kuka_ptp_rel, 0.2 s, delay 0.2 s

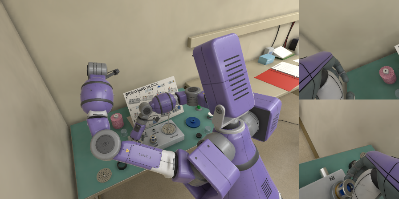R joints 100 4 -89 72 99 -59 -44, 466 157 93, 8 -5 -100, -26 96 -7, 35, tips 15 19 125, 24 70 125, 6 69 125, -10 41 64. L joints 131 45 -75 75 78 -89 29, 599 263 423, 0 0 -100, -100 0 0, 12, tips 17 -28 106, 17 -66 108, 6 -43 74, -10 -41 66. Torso joints 470. Base. Camera -94 483 910, 63 -48 -61, -65 -76 -7

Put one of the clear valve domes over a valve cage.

R: PTP_REL {A1 0.48, A2 0.08, A3 0.32, A4 0.29, A5 0.18, A6 -0.45, A7 0.34}
R: GRIP(47.1)
R: SET_index({index_x 0.0, index_y -3.7, index_z -0.1})
R: SET_middle({middle_x 0.1, middle_y -3.9, middle_z 0.4})
R: SET_ring({ring_x 0.0, ring_y 0.0, ring_z 0.9})
